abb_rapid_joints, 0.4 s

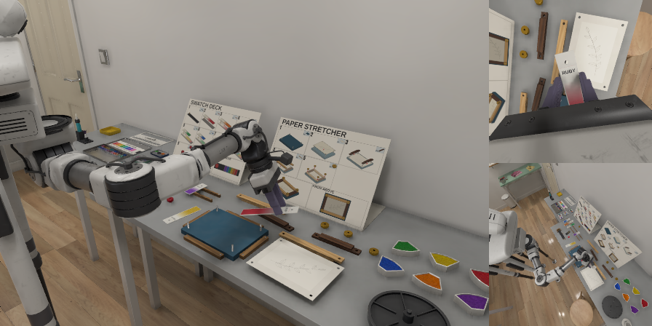R joints 76 96 -88 105 73 -85 -102, 753 -260 154, 27 -29 -92, -74 -67 0, 33. Torso joints 637. Base. Camera 242 -988 680, 45 80 -41, 87 -50 -3
MoveAbsJ [75.8,95.8,-88.5,104.7,73.1,-84.7,-102.0], vmax, fine, tool0;
g_MoveTo 32.9;
Set_torso [636.9];
Set_base [0.0,0.0,0.0];

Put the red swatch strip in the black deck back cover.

MoveAbsJ [75.7,95.8,-88.5,104.6,73.1,-84.7,-102.1], vmax, fine, tool0;
g_MoveTo 0.0;
Set_base [-81.7,72.2,0.0];
